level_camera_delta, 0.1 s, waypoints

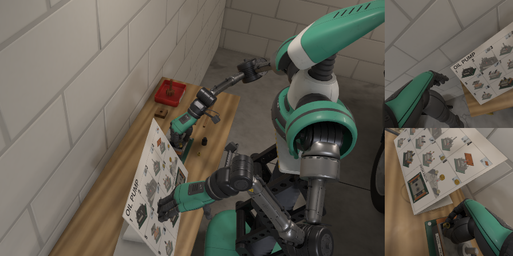R 64 1044 1057, 0 100 -1, -86 0 -51, 4, tips 14 33 125, 16 59 125, 7 44 73, -10 40 64, -22 39 58. L 68 790 553, 0 100 0, 100 0 -9, 96, tips 15 12 123, 21 -106 124, 4 -106 125, -13 -107 122, -28 -104 102. Base. Camera 1132, 7 67 74, 99 -11 0

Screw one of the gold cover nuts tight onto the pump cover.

R500501500500498500502t500499500i499503500m500500500r500500501l500500501 L500499501500500500500 B500500500
